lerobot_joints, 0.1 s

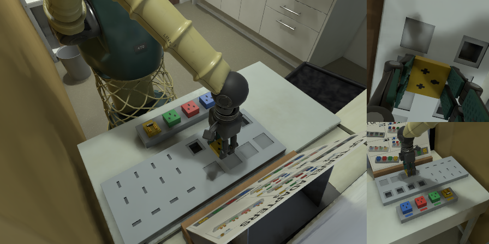R joints 138 0 24 93 -21 -49 124, 777 -18 97, 0 0 -100, -100 4 0, 50. Torso joints 443. Camera 1063 -315 705, -55 32 -77, 55 84 -4
{"j1.pos": 138.1, "j2.pos": 0.4, "j3.pos": 23.7, "j4.pos": 93.3, "j5.pos": -21.1, "j6.pos": -49.4, "j7.pos": 124.0, "grip.pos": 44, "t1.pos": 442.7}

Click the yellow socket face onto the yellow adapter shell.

{"j1.pos": 142.0, "j2.pos": 2.5, "j3.pos": 22.7, "j4.pos": 100.8, "j5.pos": -21.8, "j6.pos": -46.6, "j7.pos": 124.4, "grip.pos": 35, "t1.pos": 442.9}
